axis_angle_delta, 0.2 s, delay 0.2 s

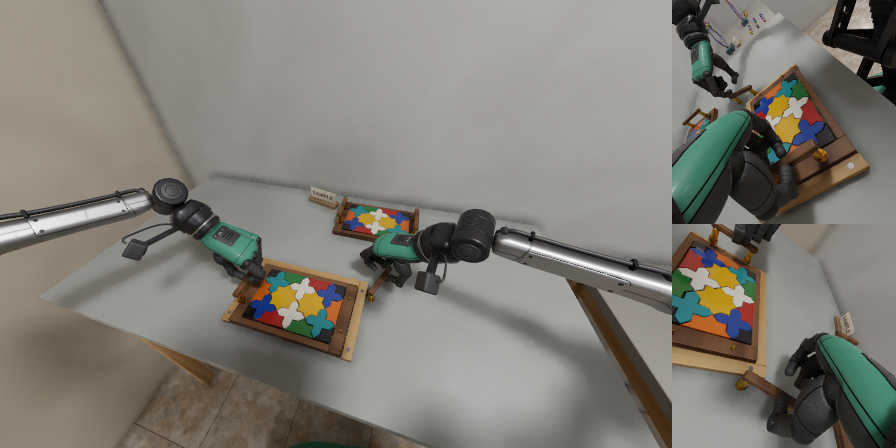R 461 -54 50, 5 7 -100, 55 83 8, 14, tips 17 26 106, 17 67 107, 6 44 74, -10 40 66, -22 39 59. L 420 234 54, 0 -6 -100, 17 98 -6, 3, tips 18 -34 106, 19 -57 108, 7 -45 63, -10 -42 56, -22 -42 51. Base. Head 6 33. Camera 151 9 466, 75 9 -66, 10 -99 -1

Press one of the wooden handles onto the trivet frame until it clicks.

right position: 0.0 0.0 0.0; thumb: 0.0 0.0 0.0; index: 0.0 0.0 0.0; middle: 0.0 0.0 0.0; ring: 0.0 0.0 0.0; little: 0.0 0.0 0.0
left position: -0.1 0.0 -0.5; rotation: 0.67 -0.55 -0.50 0.5; gripper: 0.0; thumb: 0.1 -0.9 -0.5; index: 0.2 0.9 -0.5; middle: 0.0 0.1 0.1; ring: 0.0 0.0 0.0; little: 0.0 0.0 0.0
base: 0.0 0.0 0.0
head: -0.1 0.0
